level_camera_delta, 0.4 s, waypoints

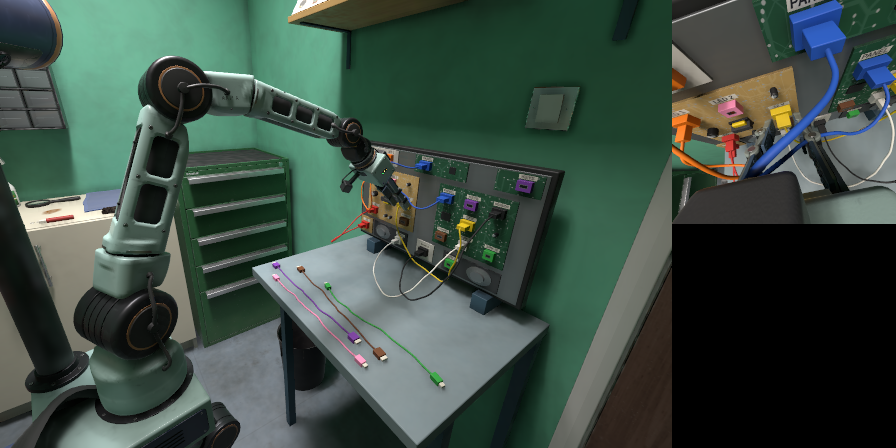R 184 262 847, 59 70 40, 57 0 -83, 34. Base. Camera 488, 1 37 93, 100 -2 0

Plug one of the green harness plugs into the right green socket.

R487497438500516503491 B500500500
